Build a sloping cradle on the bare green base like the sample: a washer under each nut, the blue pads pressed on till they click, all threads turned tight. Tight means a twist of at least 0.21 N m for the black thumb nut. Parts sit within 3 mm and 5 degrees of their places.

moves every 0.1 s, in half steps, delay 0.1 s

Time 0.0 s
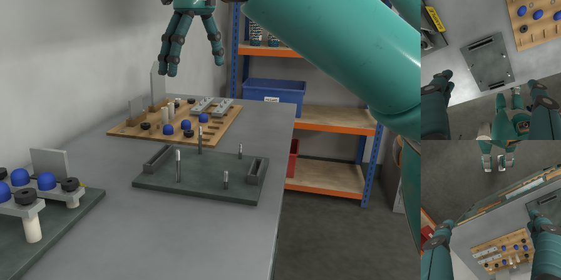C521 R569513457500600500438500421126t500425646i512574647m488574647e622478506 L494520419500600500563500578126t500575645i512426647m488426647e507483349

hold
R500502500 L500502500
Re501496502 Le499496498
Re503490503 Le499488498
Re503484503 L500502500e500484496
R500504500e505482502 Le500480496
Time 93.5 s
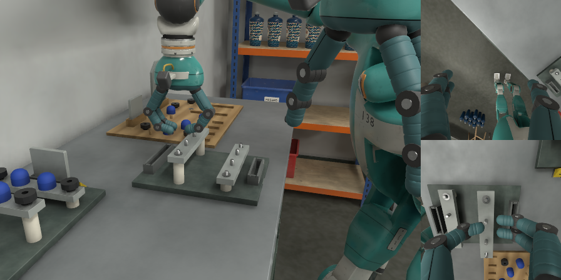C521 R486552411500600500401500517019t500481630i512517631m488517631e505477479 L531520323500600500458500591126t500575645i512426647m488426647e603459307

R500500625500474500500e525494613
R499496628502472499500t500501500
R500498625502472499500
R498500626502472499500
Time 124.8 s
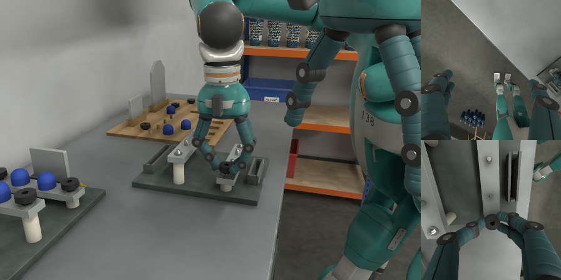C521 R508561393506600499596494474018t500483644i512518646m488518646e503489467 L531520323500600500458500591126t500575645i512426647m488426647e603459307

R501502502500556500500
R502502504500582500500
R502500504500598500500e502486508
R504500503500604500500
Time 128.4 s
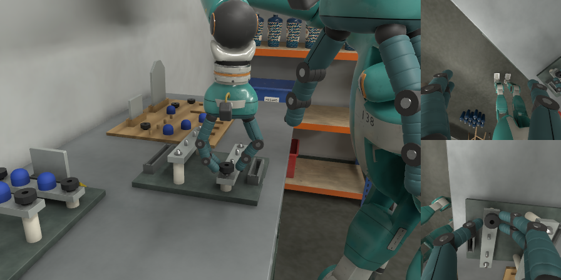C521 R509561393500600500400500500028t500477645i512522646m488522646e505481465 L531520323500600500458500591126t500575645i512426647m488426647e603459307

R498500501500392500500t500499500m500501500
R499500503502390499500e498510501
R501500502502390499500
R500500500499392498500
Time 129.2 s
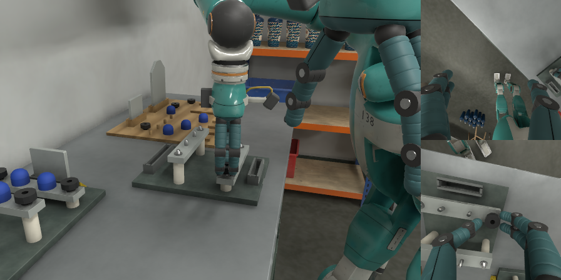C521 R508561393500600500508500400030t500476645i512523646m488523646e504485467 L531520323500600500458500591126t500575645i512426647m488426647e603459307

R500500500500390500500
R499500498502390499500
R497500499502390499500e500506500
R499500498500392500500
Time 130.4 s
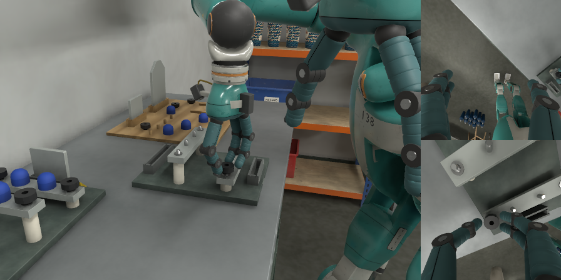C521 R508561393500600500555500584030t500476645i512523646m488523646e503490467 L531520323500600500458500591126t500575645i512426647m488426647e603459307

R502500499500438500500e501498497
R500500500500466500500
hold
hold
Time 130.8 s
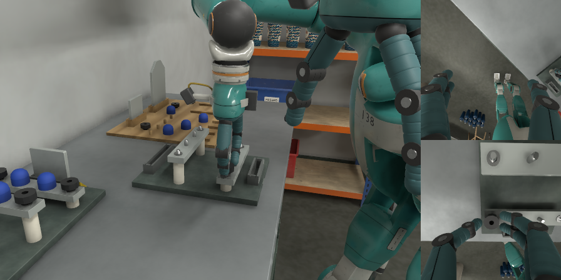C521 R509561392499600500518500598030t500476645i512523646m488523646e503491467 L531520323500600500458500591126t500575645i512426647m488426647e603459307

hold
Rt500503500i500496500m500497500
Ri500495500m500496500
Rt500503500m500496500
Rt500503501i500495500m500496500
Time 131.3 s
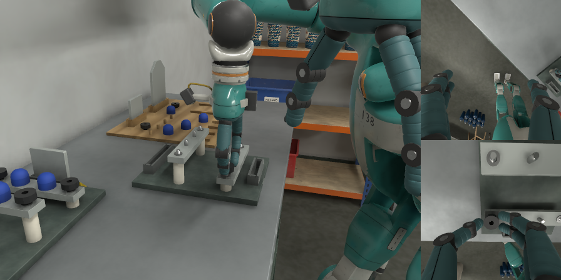C521 R509561392500600500519500598025t500478645i512520646m488521646e503491467 L531520323500600500458500591126t500575645i512426647m488426647e603459307

Rt500503500i500495500m500496500
Rt500499500m500496500
Rt500504499i500497499m500497499
Rt500512496i500492497m500492497
Rt500520492i500487495m500487495
Rt500521491i500485494m500485494
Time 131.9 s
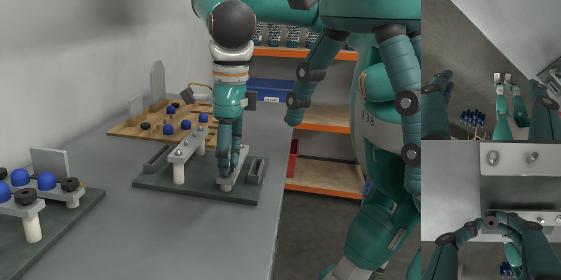C521 R508561393500600500519500598019t500481645i512516646m488517646e503491467 L531520323500600500458500591126t500575645i512426647m488426647e603459307

R500500500500504500500t500521491i500484494m500484494
R500500500500528500500
R500500500500556500500
R500500500500582500500
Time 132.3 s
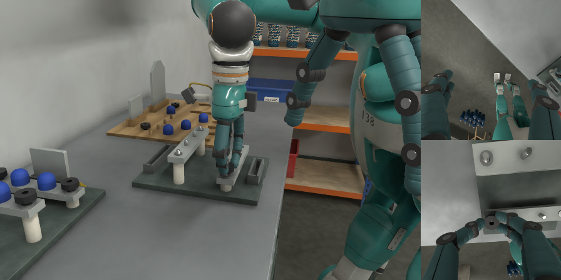C521 R508561392500600500533500594018t500482645i512516646m488517646e503491467 L531520323500600500458500591126t500575645i512426647m488426647e603459307

R498500501500600500500e502490499
R498500501500610500500
R499500503501612502500
R499500503499612503500e501492502
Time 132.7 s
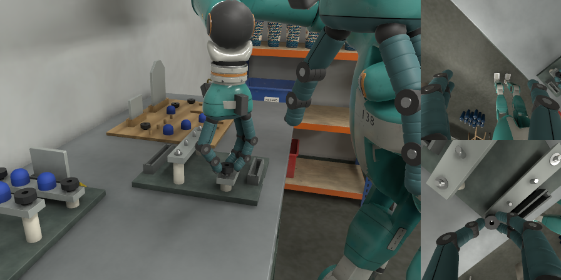C521 R508561393500600500589500545018t500482645i512516646m488517646e503490466 L531520323500600500458500591126t500575645i512426647m488426647e603458307

R499500503498612501500
R499500503500612500500
R501500502500612500500e501488497
R501500502501612502500
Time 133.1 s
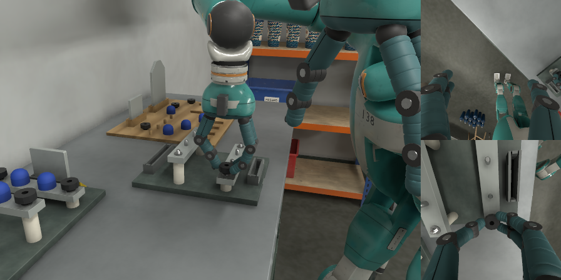C521 R508561393500600500593500462018t500482645i512516646m488517646e503489467 L531520323500600500458500591126t500575645i512426647m488426647e603458307

R501500502501612502500
R501500502500612500500e502490499
R501500502500612500500
R501500502501612502500
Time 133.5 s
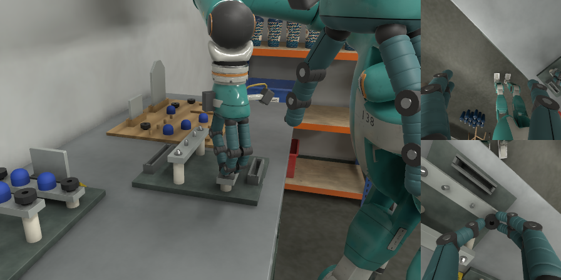C521 R509561393500600500533500405018t500482645i512516646m488517646e504486467 L531520323500600500458500591126t500575645i512426647m488426647e603459307

R501500502501612502500e503490496
R501500502501614502500
R500500500500612500500
R500500500500612500500e503488496
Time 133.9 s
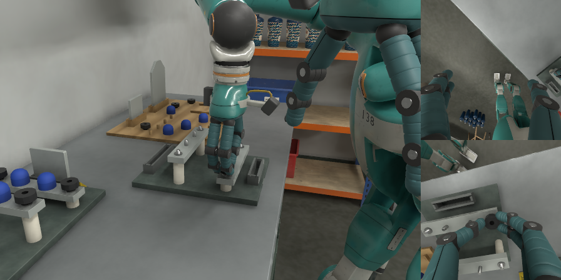C521 R509561393500600500450500413018t500482645i512516646m488517646e504485466 L531520323500600500458500591126t500575645i512426647m488426647e603459307

R500500500501614502500
R500500500501612502500
R500500500500612500500e503486496
R500500500500614500500
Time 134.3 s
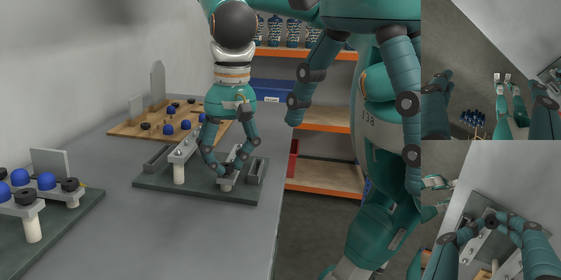C521 R509561393500600500402500481018t500482645i512516646m488517646e505483465 L531520323500600500458500591126t500575645i512426647m488426647e603459307

R500500500500612500500
R500500500500610500500e504486496
R500500500500608500500
R500500500501588502500
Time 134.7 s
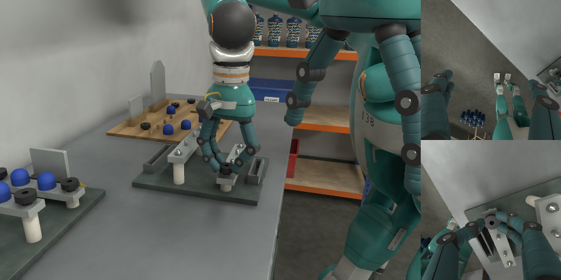C521 R509561392500600500421500561018t500482645i512516646m488517646e505479464 L531520323500600500458500591126t500575645i512426647m488426647e603459307

R500500500500564500500
R501500502500534500500
hold
R501500502500502500500
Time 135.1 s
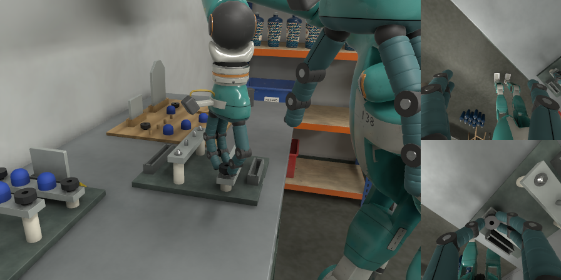C521 R509561392500600500451500587018t500482645i512516646m488517646e506478463 L531520323500600500458500591126t500575645i512426647m488426647e603459307

hold
hold
R501500502500492500500t500515494i500487495m500488495
R501500502500484500500t500505499i500496499m500496499
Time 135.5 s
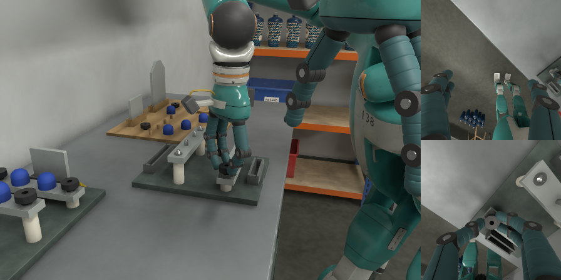C521 R509561392500600500450500587018t500482645i512516646m488517646e506478463 L531520323500600500458500591126t500575645i512426647m488426647e603459307

R503500501500472500500t500499500i500501500m500501500e501498497
R503500501500458500500t500498500i500502500m500502500
R503500501502436499500t500497500i500503500m500504500
R501500502501416497500t500497500i500503500m500504500
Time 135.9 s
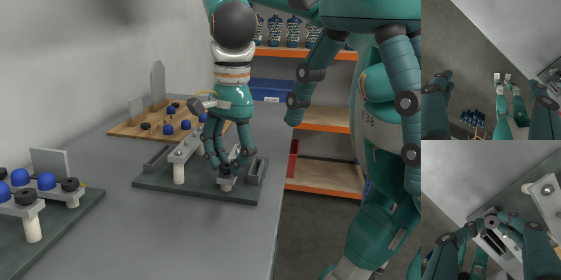C521 R509561393499600500429499571022t500479645i512519647m488519646e506478464 L531520323500600500458500591126t500575645i512426647m488426647e603459307

R500500500499400498500t500497499e496510506
R498500501500388500500t500499499i500502499
R501500502500384500500t500499500i500503500m500501500
R501500502499384498500i500502500m500501500e497510508
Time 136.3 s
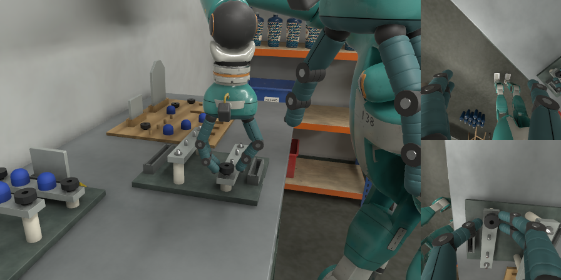C521 R509561393500600500400500500028t500477645i512522647m488522646e505481464 L531520323500600500458500591126t500575645i512426647m488426647e603459307

R498500501499384498500t500499501
R498500501500384500500
R499502503500384500500e497510504
R498500501500382500500
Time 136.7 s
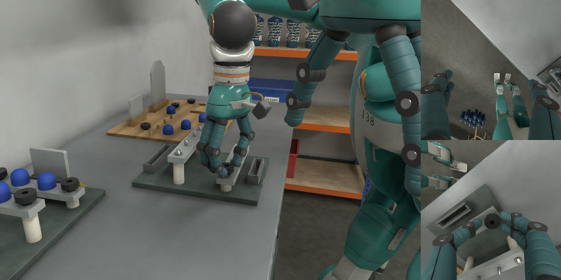C521 R509561393500600500436500423030t500476646i512523647m488523646e504484466 L531520323500600500458500591126t500575645i512426647m488426647e603459307

R497498499500382500500
R498500501502382499500e498508501
R498500501502384499500
R499500498500384500500
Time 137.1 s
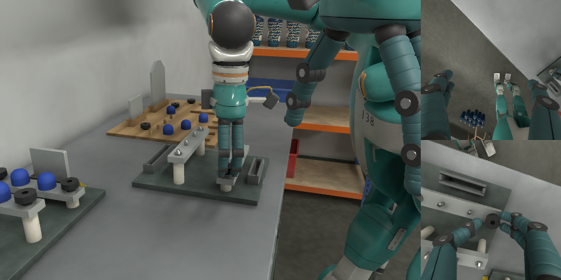C521 R509561394500600500520500402030t500476646i512523647m488523646e504486467 L531520323500600500458500591126t500575645i512426647m488426647e603459307

R499500498500384500500e498508501
R499500498502382499500
R499500498501384497500e499506498
R499500498499382498500
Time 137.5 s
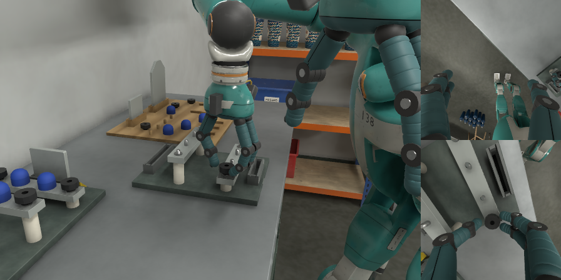C521 R508561393500600500589500454030t500476646i512523647m488523646e503488467 L531520323500600500458500591126t500575645i512426647m488426647e603459307

R499500498500384500500
R499500498500384500500e501506497
R499500498500384500500
R502502499500384500500
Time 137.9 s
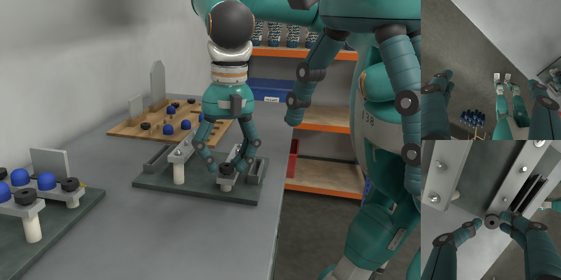C521 R508561393500600500592500540030t500476646i512523647m488523646e503490467 L531520323500600500458500591126t500575645i512426647m488426647e603459307

R502504499502382499500e499506498
R501498497500388500500
R502498499500410500500
R501500502500436500500
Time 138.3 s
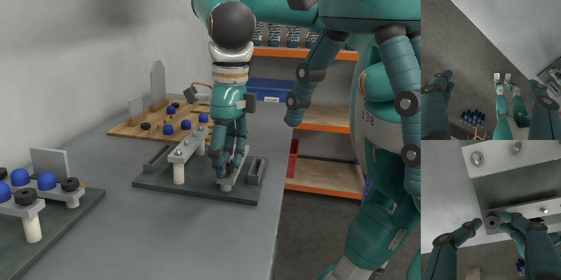C521 R509561392500600500531500595030t500476646i512523647m488523646e503491466 L531520323500600500458500591126t500575645i512426647m488426647e603459307

R500500500500466500500
hold
hold
hold
